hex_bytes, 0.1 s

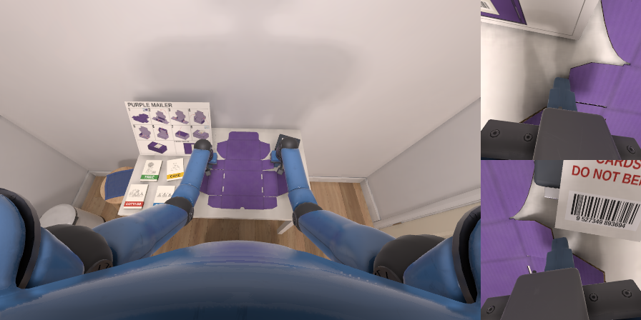R 190 858 473, -6 99 14, 100 7 -2, 0. L -166 885 481, -1 99 14, 100 1 -2, 0. Base. Camera 1699, 0 86 50, 100 0 0

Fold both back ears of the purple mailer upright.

8097C37C1835801807FFD800800800800800800FED800800800
